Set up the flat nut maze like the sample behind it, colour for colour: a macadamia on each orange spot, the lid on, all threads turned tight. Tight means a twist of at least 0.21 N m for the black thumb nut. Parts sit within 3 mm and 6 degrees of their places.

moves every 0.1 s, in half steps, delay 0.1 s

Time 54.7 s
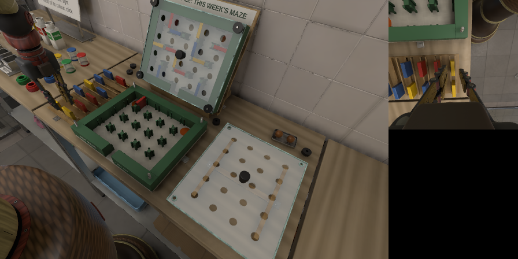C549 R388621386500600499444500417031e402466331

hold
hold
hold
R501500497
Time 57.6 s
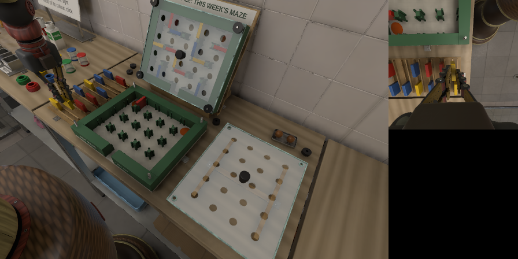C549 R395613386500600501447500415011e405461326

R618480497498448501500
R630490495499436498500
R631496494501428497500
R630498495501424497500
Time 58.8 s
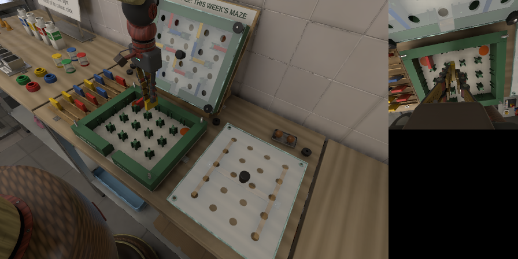C549 R472610385499600500577501436011e444461324

R544520497
R520518497499496498500
R506508498499498498500
hold
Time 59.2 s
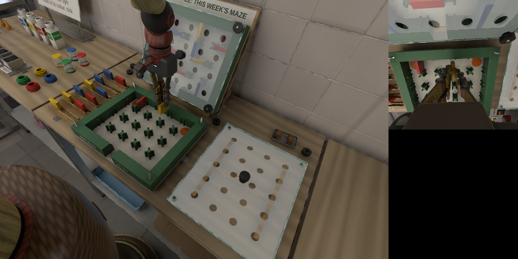C549 R481615386499600500583500444011e451465326

hold
hold
hold
hold
hold
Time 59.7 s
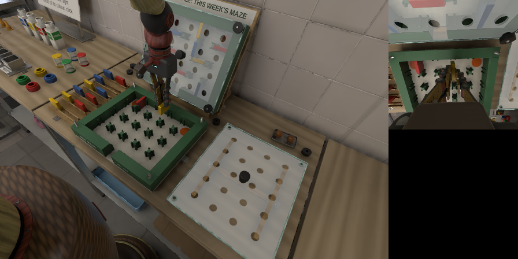C549 R481615386500600500583500444011e451466326

R499498496498500494500
R499500496497500491500
R499502496499500492500
R501504496
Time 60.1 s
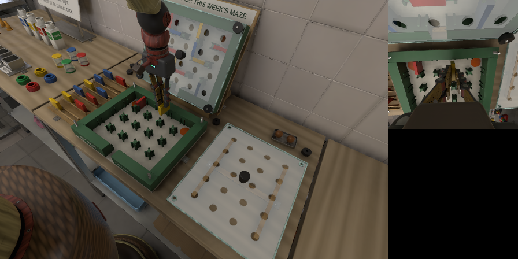C549 R481615386504600498583496444011e449466327

R501508496
R501512497500500500500
R502514499
R503514501
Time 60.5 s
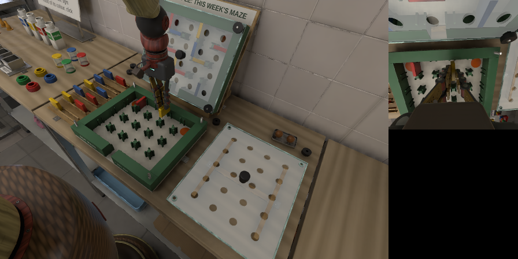C549 R481618385505600498583495444011e450467328

R502516499
R499520498
R499522498
R501524497
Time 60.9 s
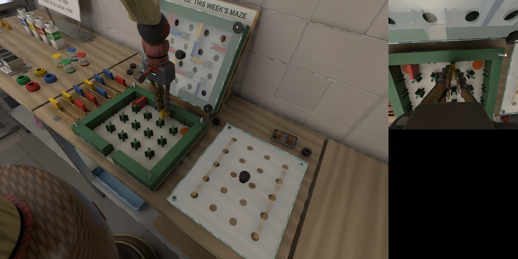C549 R481622386505600498583495444011e451470330

R501524496
R499520496
R499510496
hold
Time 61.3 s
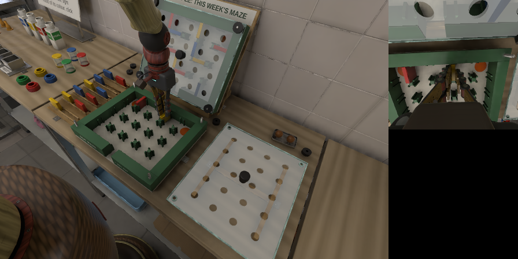C549 R481627386505600498583495444012e452473332

hold
R501496497
hold
R499496498
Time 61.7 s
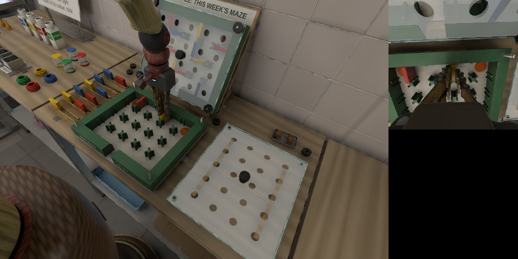C549 R481627386505600498583495444011e452473333

hold
R499496496500500500520
hold
hold
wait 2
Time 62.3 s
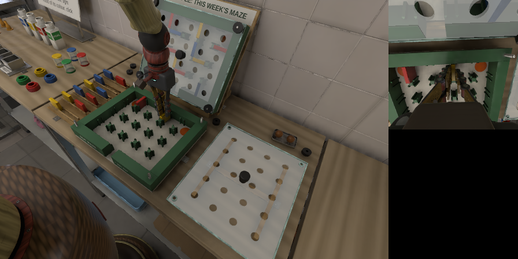C549 R481627386505600498583495444014e452473333

hold
hold
R499482498
R497464499
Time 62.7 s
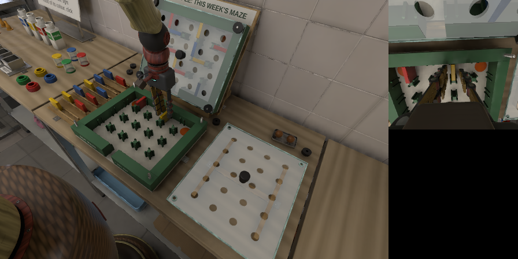C549 R481627386505600498583495444032e452473333

R481452507500506500500
R458452515500514500500
R428462531500532500500
R404474542501552502500
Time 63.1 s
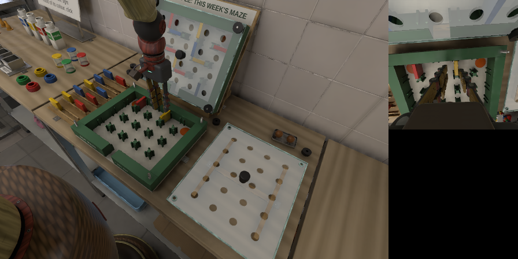C549 R477619388505600498580495440032e448468330

R394488548501566502500
R398492546501574502500
R403496543503576503500
R406498539503576503500
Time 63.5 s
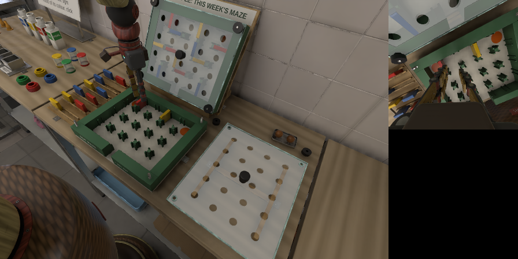C549 R456616397503600497546496412032e437468334

R406498539503576503500
R404498542503574501500
R401498545503574501500
R397500545503574501500
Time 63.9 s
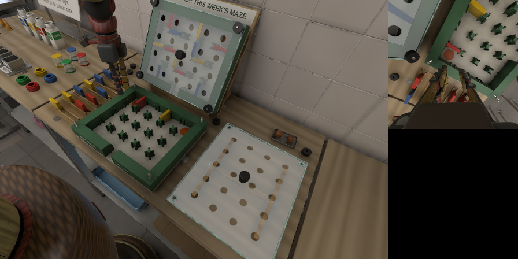C549 R436616407501600498493498400032e427470338

R403502543504564501500
R415508536504550501500
R441516525503532501500
R466522512
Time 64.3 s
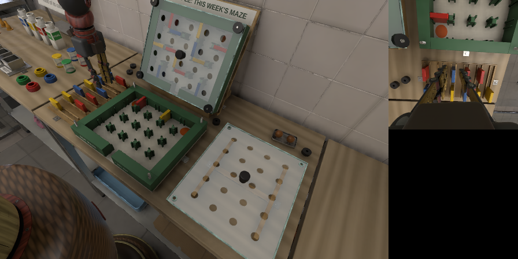C549 R415618416501600499450500414032e417474343

R486516503501504502500
hold
hold
hold
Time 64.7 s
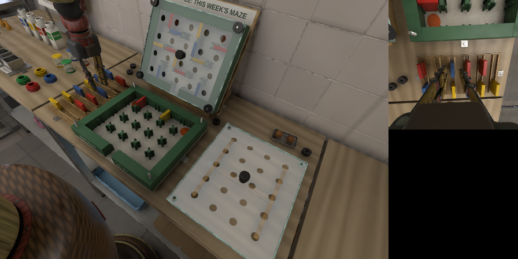C549 R410621418500600499444499417032e414477346

hold
hold
R500508500
R498520501
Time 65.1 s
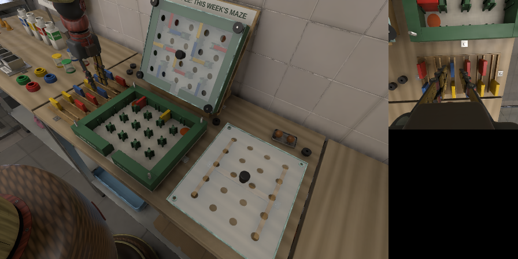C549 R410621418500600499444499417032e414477346

R497526499
R499524496
R501516496
R501508497502500499500
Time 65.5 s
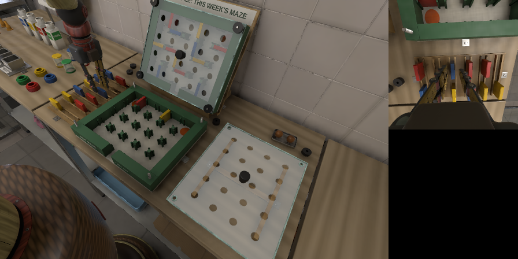C549 R410627418500600499444499417032e414480348

R499502498
hold
hold
hold
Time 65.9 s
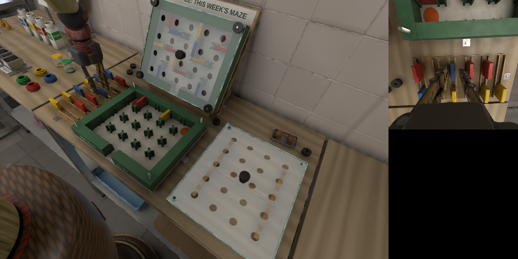C549 R410629418500600500444500417032e414481349

R501496497500500500476
hold
hold
hold
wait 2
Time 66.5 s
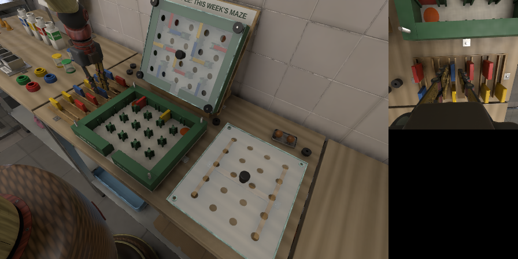C549 R410629418500600500444500417022e414481349

hold
hold
R501484496
R501464497
